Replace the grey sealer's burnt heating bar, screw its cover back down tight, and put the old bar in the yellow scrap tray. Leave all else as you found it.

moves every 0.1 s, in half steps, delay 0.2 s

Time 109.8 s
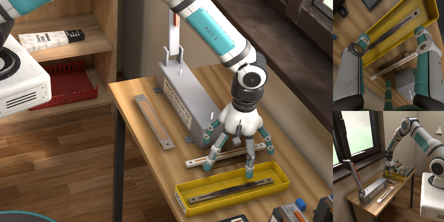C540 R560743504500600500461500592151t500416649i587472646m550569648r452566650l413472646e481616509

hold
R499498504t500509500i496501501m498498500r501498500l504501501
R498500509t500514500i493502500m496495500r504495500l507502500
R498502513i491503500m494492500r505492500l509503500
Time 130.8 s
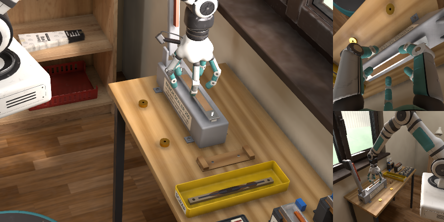C540 R530733565500600501591500541082t500452646i547485646m529540646r471540646l453485646e462600535

R424496519501418496500t500511500i489504500m493491500r507491500l511503500
R428502518501406496500t500510500i490503500m493491500r506492500l510503500
R428510518499404496500t500502500i495502499m497496499r503496499l505502499
R436526516499402494500t500499500i499500500m500500501r500500501l500501500
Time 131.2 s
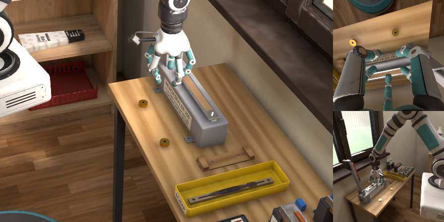C540 R513732569502600502557497582057t500465646i535489647m522530646r478530646l465488646e452594536

R445542512499402494500t500502500i498501500m499499500r501499500l502501500
R461556508499404494500t500502500m499498500
R476562505499410494500t500505499i493502498m496494498r504494498l507502498
R488552500499440496500t500501500i499500500m499498500r501498500l501500500
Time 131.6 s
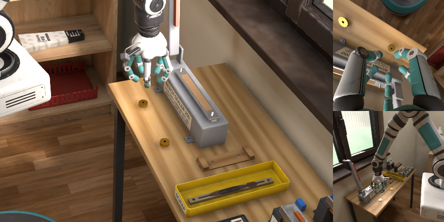C540 R501741573505600504486497599053t500466646i532490646m520528647r480528647l468490646e451594539

R495538497500472498500t500502499i497501499m498497499r502497499l503501499
R497526496t500499501i501500501m501501501r500501501l499499501
R500516498t500502501i499500501m499498501r501499501l502500501
R500506500t500501499i498501499m498498499r502498499l502501499
